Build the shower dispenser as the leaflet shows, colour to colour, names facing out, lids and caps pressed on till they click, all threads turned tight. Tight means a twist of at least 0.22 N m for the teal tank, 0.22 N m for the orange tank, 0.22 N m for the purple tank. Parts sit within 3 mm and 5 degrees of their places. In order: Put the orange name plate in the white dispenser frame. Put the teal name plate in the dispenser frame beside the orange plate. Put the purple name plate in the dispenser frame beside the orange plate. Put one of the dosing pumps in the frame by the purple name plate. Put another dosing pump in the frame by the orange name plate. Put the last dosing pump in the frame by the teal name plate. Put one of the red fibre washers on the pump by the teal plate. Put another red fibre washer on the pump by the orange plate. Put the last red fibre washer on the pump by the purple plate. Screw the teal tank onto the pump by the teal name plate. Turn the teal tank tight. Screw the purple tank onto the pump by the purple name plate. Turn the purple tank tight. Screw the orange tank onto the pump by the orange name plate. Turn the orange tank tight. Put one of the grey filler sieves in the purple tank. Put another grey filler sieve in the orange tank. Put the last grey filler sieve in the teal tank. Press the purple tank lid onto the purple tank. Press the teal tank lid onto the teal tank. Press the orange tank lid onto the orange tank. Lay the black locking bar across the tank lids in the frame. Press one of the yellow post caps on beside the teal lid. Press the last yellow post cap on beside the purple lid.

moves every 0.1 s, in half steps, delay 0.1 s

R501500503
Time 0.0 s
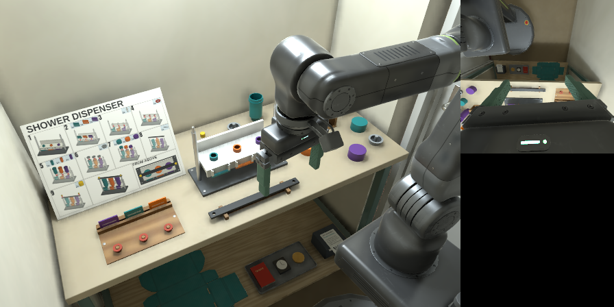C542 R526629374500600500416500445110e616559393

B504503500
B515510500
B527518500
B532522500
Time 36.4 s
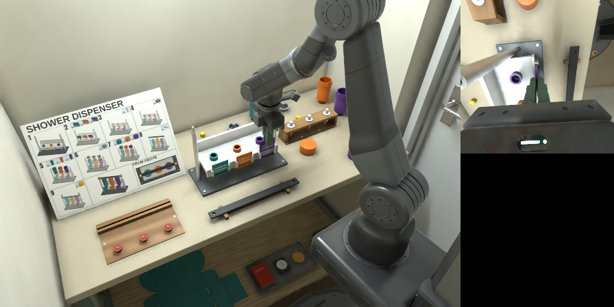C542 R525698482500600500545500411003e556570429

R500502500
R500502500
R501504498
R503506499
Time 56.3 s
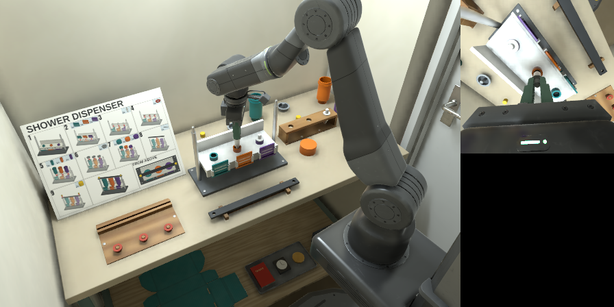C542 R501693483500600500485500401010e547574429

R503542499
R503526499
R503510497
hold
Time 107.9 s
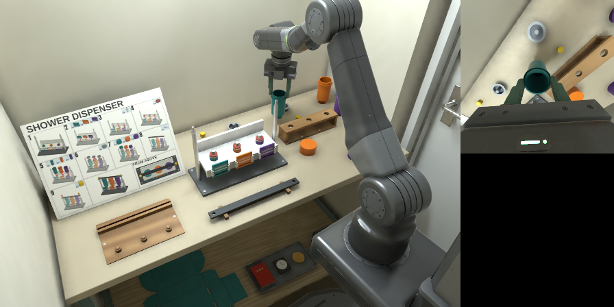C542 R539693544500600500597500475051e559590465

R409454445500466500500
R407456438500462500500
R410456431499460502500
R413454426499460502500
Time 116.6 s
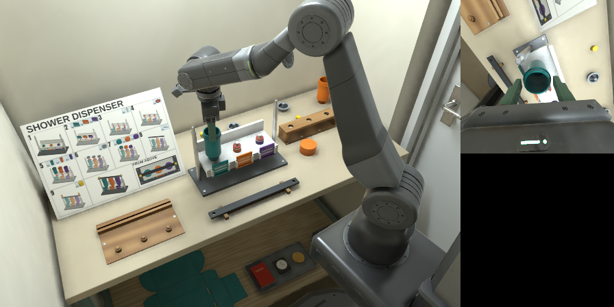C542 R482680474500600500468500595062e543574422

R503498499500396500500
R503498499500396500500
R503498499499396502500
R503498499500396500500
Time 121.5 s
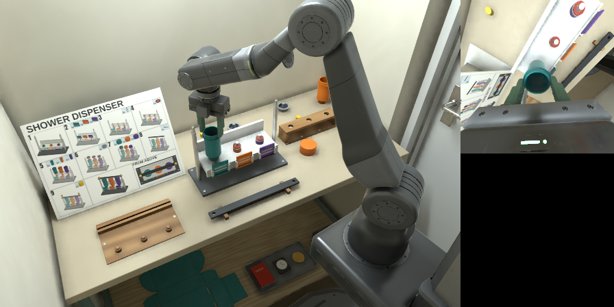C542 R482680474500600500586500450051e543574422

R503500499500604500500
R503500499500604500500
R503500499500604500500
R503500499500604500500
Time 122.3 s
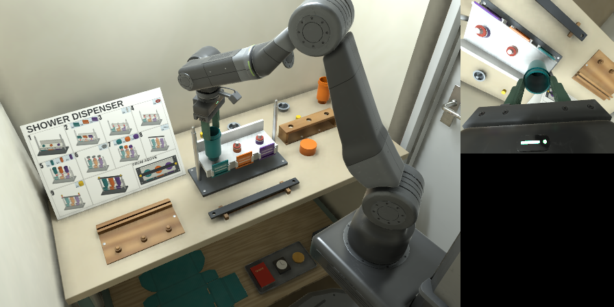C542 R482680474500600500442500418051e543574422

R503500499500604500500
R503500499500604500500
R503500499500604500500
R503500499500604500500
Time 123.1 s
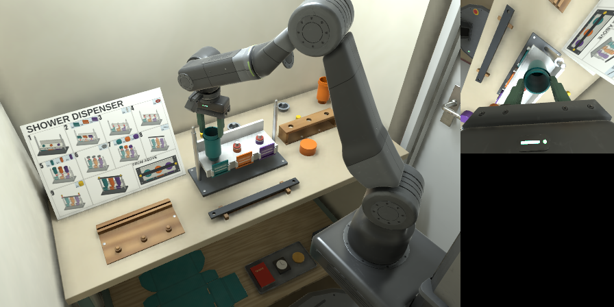C542 R482681474500600500418500557051e543574422

R503500499500604500500
R503500499500604500500
R503500499500604500500
R503500499500604500500
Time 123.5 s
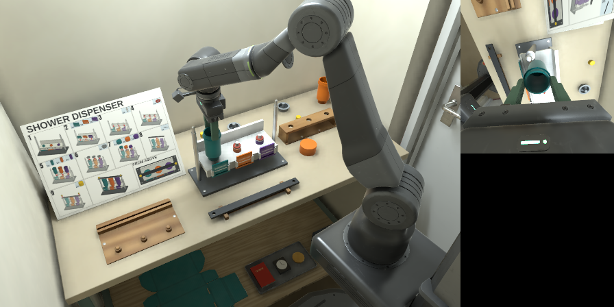C542 R482681474500600500482500598051e542574422

R503500499500596500511
R503500499500560500500
R503500499500522500500
hold
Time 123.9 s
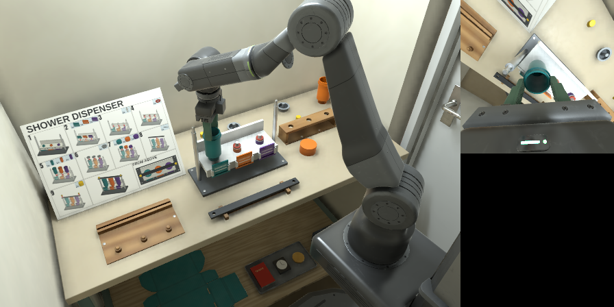C542 R482681474500600500528500596062e542574422

hold
hold
R502498501500492500500
R502498501500456500500
R503498499500418500500
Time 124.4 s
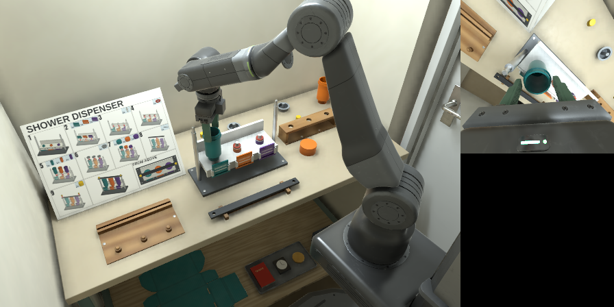C542 R482681474501600500522500598062e542574423

R503498497499400502500
R503498499499396502500
R504498499500396500500
R503498499500396500500
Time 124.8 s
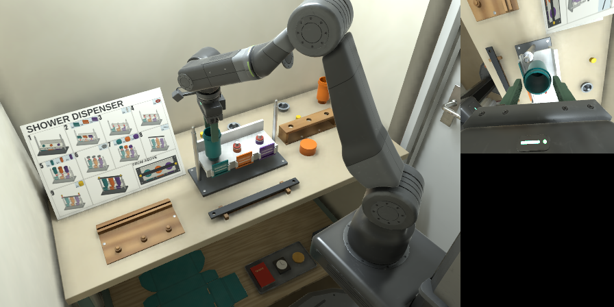C542 R482681474500600500450500587062e542574422

R503498499500396500500
R503498499500396500500
R503498499500396500500
R503498499500396500500
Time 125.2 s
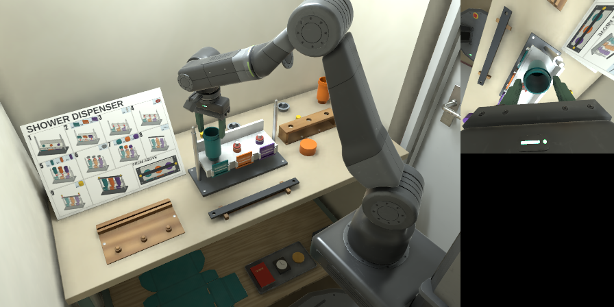C542 R482681474500600500407500536062e542574422

R503498499500398500500
R503498499500398500500
R503498499500396500500
R503498499500396500500
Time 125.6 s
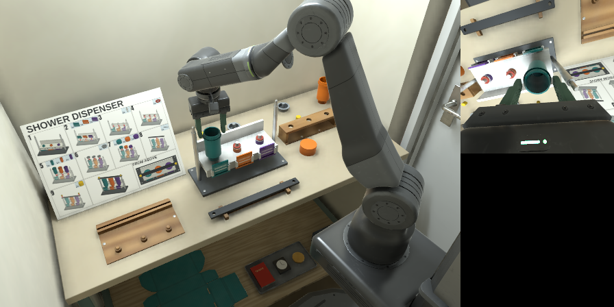C542 R482681474500600500413500451062e542574422

R503498499500396500500
R503498499500396500500
R503498499500396500500
R504498499500396500500
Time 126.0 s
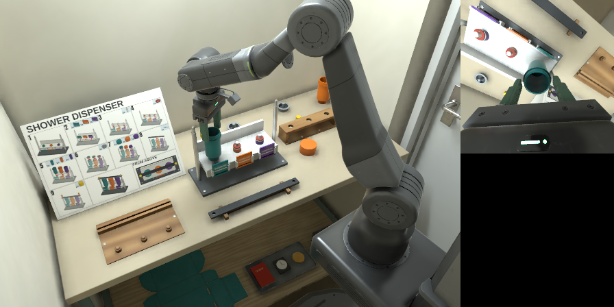C542 R482681473500600500472500404062e542574422

R504498501500396500500
R502498501500396500500
R503498499500396500500
R503498497500396500500
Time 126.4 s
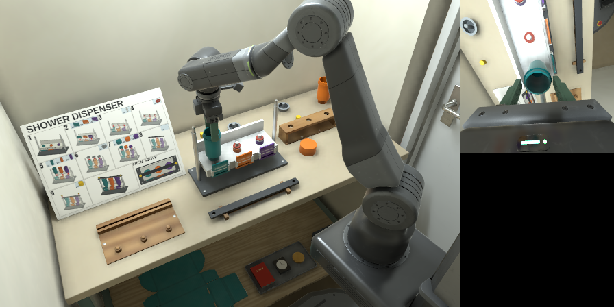C542 R482681474500600500548500412062e542574422

R503498499500396500500
R503498499500396500500
R503498499500396500500
R503498499500396500500
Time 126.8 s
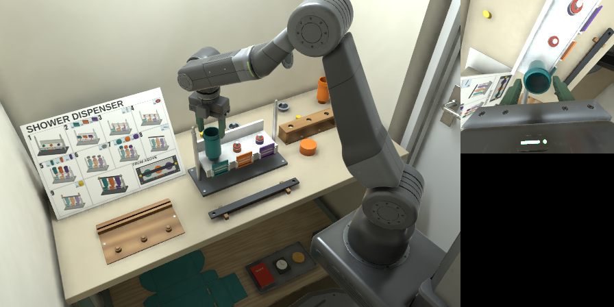C542 R482681474500600500593500463062e542574422

R503498499499396502500
R503500499499396502500
R503498499500398500500
R503498499500404500500
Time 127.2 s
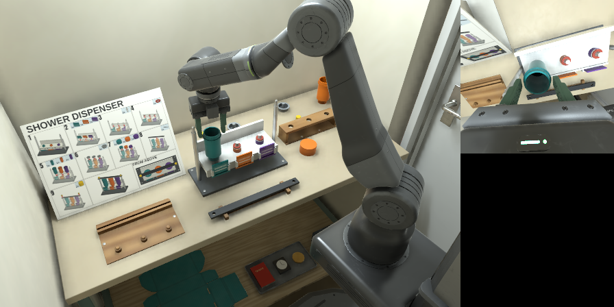C542 R482681474500600500588500548062e542574422

R503498499500440500500
R504498499500478500500
hold
R503498499500500500460
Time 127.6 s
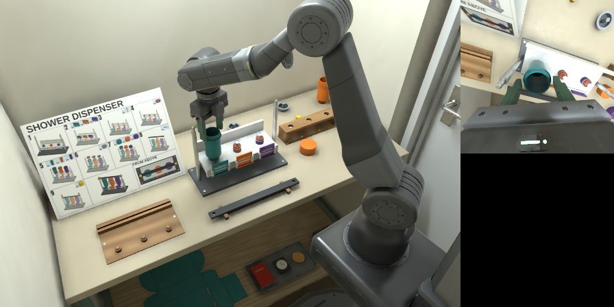C542 R482681474501600500565500576062e542574422

R503498499500502500460
R503498499500502500460
hold
R502498501502500501460
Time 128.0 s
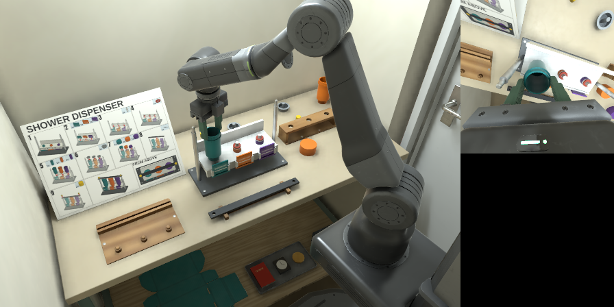C542 R482681474501600500565500576051e542574422

R502498501502500501490
R502498501500500500490
R503498499500500500490
hold
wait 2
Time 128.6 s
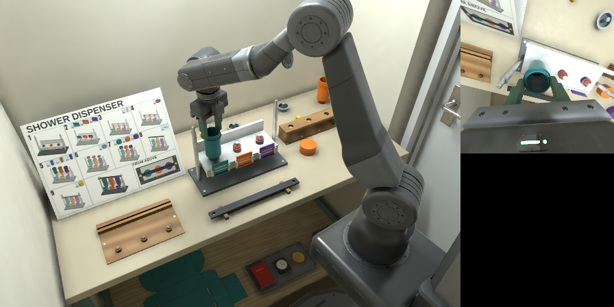C542 R482681474501600500565500576050e542574422

hold
R502500501502542501500
R502500501502586501500
R502500501500602500500
R503500499500604500500
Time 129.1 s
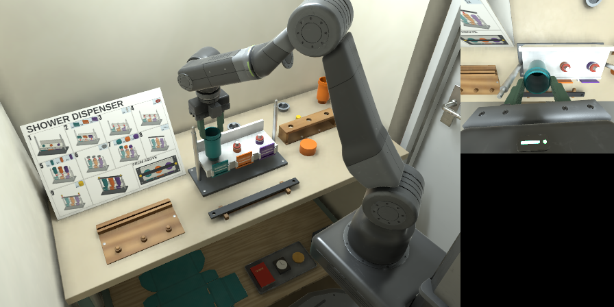C542 R482681474500600500590500543050e542574422

R503500499500604500500
R502500501500604500500
R503500499500604500500
R503500499500604500500
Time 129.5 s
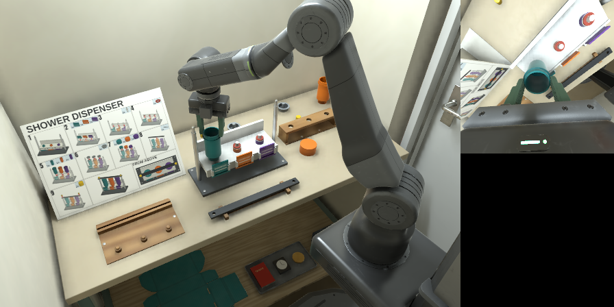C542 R482681474500600500591500458050e542574423

R503500499500604500500
R503500499500604500500
R503500499500604500500
R503500499500604500500
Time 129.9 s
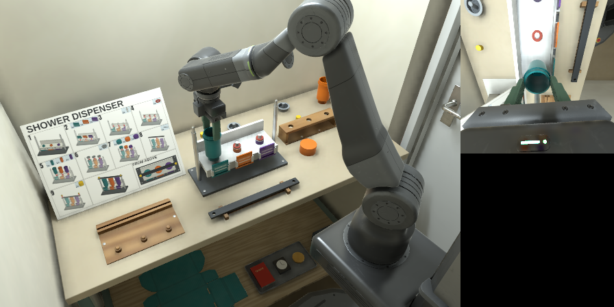C542 R482681474500600500544500410050e542574422

R503500499500604500500
R503500499500604500500
R503500499500604500500
R503500499500604500500
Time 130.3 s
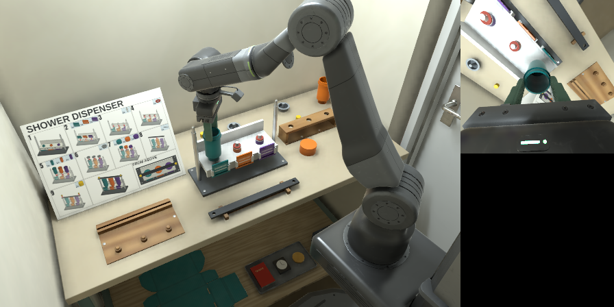C542 R482681474500600500459500409050e543574422

R503500499500604500500
R503500499500604500500
R503500499500604500500
R503500499500604500500
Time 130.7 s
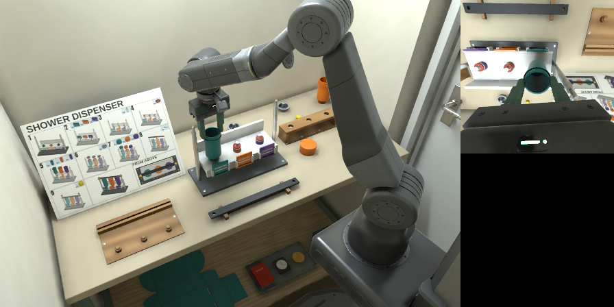C542 R482681474500600500407500464050e542574422

R503500499500604500500
R503500499500604500500
R503500499500604500500
R503500499500604500500
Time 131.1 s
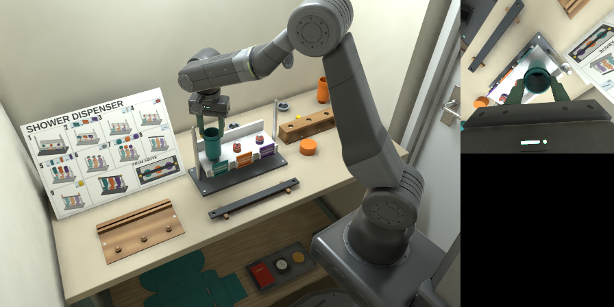C542 R482681474500600500405500531050e542574422

R503500499500604500500
R503500499500604500500
R503500499500604500500
R503500499500604500500
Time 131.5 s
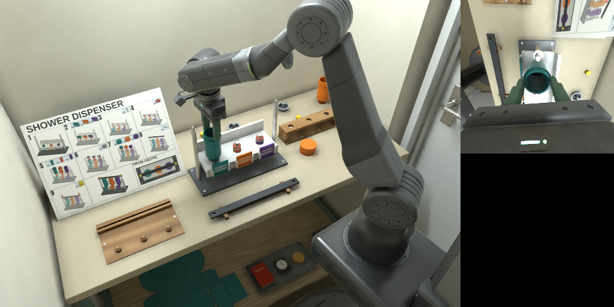C542 R482681474500600500463500593050e542574422

R503500499500604500500
R503500499500596500512
R503500499500560500500
R503500499500522500500
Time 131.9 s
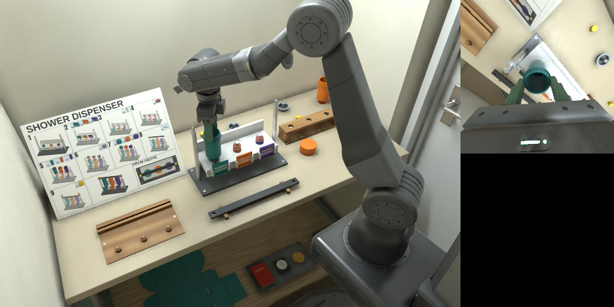C542 R482681474501600500524500597050e542574422

hold
hold
hold
R502498501499494502500
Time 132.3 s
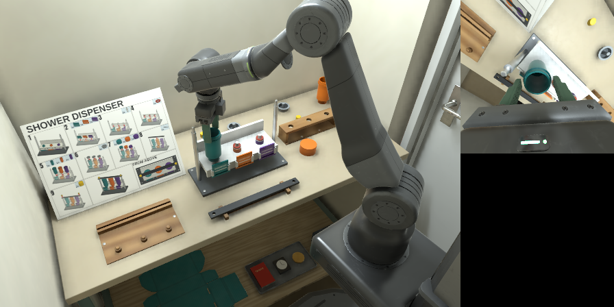C542 R482682474501600500528500596062e542574423

R502498501499460502500
R503498499500422500500
R503496499502406501500
R503498499502402501500
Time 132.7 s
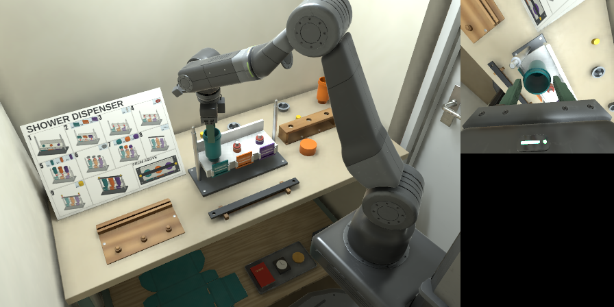C542 R482682474500600500490500599062e542574423

R504498499500402500500
R503498499500402500500
R503498499500402500500
R503498499500402500500
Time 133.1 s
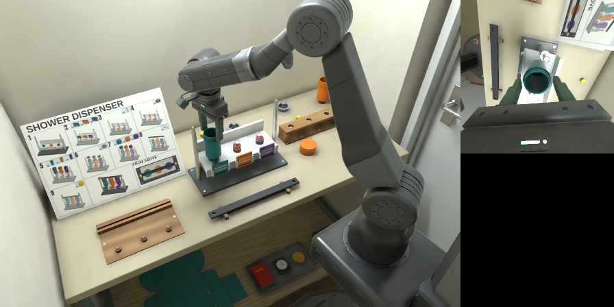C542 R482682474500600500426500567062e542574422

R503498499500404500500
R503498499500410500500
R503498499500442500500
hold
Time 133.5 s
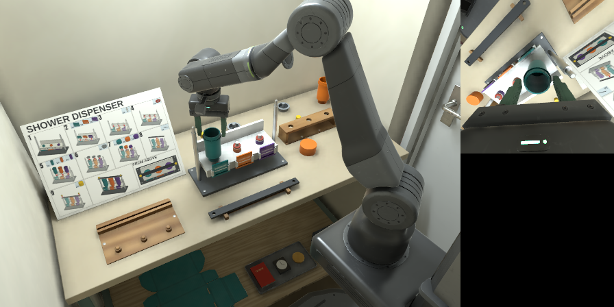C542 R482682474500600500400500505062e542574422

hold
R503498499500500500460
R503498499500500500460
R503498499500500500460
R503498499500500500460
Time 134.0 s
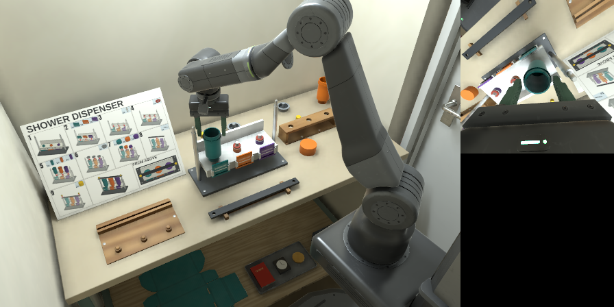C542 R482682474500600500400500501059e542574422

R503498499500500500490
R503498499500502500490
R503498499500508500490
R503498499500544500500
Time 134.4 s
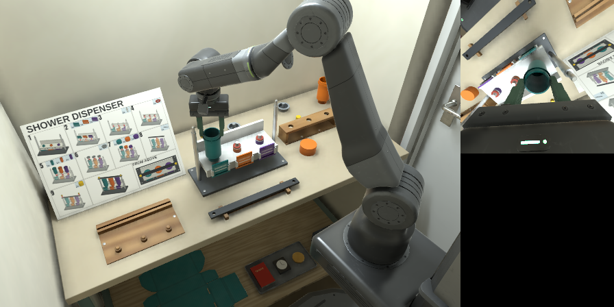C542 R482682474500600500400500503050e542574422

R503500499500584500500
R503500499500602500500
R503500499500604500500
R503500499500604500500
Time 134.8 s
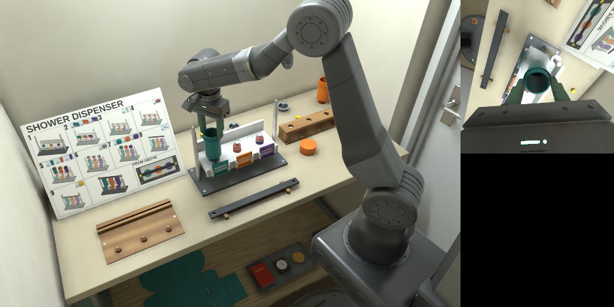C542 R482682474500600500426500567050e542574423

R503500499500602500500
R503498499500582500500
R503498499500558500500
R503498499500542500500
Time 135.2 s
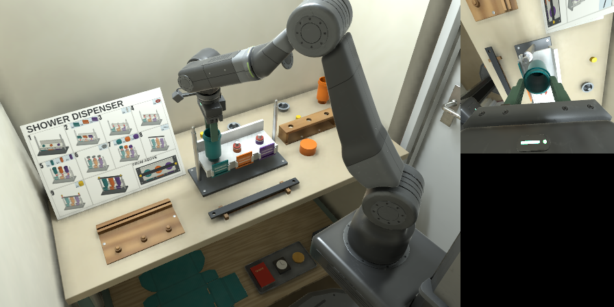C542 R482682474500600500478500597050e542574423

R503498499500534500500
R503498499500520500500
hold
hold
